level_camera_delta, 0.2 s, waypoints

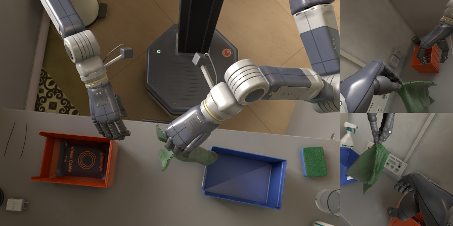R -129 875 136, 28 91 -32, 14 -37 -92, 49, tips 15 15 124, 21 79 125, 4 79 125, -12 79 122, -27 81 109. L 12 766 80, -16 96 -22, 81 26 52, 0, tips 13 -42 126, 22 -52 126, 4 -53 128, -12 -47 122, -28 -49 109. Camera 1067, 0 98 19, 100 0 0

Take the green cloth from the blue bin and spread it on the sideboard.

R505501502500510498496t500502500i500499500m500498500r500498500l500499500 L500500500t503481494i498509496m501508496r500499500l500500500
